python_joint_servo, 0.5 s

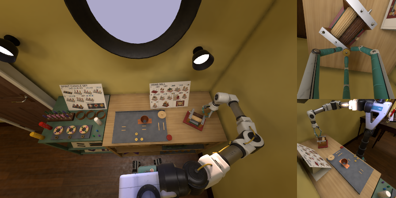R joints 70 73 -84 62 -89 75 -169, 499 -608 130, 0 0 -100, 92 -39 0, 34, tips 0 -23 199, 20 12 200, -20 11 199. Torso joints 521. Base. Camera 45 -19 1183, 54 -4 -84, -8 -100 -1
arm.servo_j([1.213, 1.281, -1.459, 1.077, -1.555, 1.315, -2.952])
arm.gripper.move(0.034)
arm.move_thumb(0.000, -0.023, 0.199)
arm.move_index(0.020, 0.012, 0.200)
arm.move_middle(-0.020, 0.011, 0.199)
torso.move(0.521)
base.move(0.000, 0.000, 0.000)

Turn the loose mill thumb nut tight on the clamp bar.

arm.servo_j([1.212, 1.278, -1.456, 1.071, -1.555, 1.319, -2.810])
arm.gripper.move(0.021)
arm.move_thumb(0.000, -0.015, 0.200)
arm.move_index(0.014, 0.007, 0.200)
arm.move_middle(-0.014, 0.007, 0.199)
